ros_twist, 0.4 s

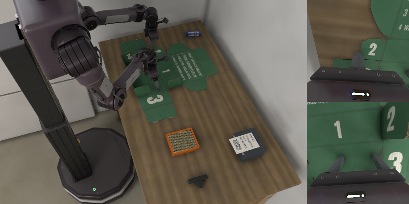R 449 22 16, 17 -2 -99, -14 -99 0, 89. L 554 266 29, 1 0 -100, -14 -99 0, 0. Base. Camera 8 -861 1235, 25 51 -82, 90 -44 0

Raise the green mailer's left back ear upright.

right_twist: {linear: {x: -0.001, y: 0.000, z: 0.000}, angular: {x: 0.00, y: 0.00, z: 0.00}}
right_gripper: {position: 0.090}
left_twist: {linear: {x: 0.027, y: 0.009, z: -0.002}, angular: {x: -0.01, y: 0.03, z: 0.00}}
left_gripper: {position: 0.000}
cmd_vel: {linear: {x: 0.000, y: 0.000}, angular: {z: 0.000}}
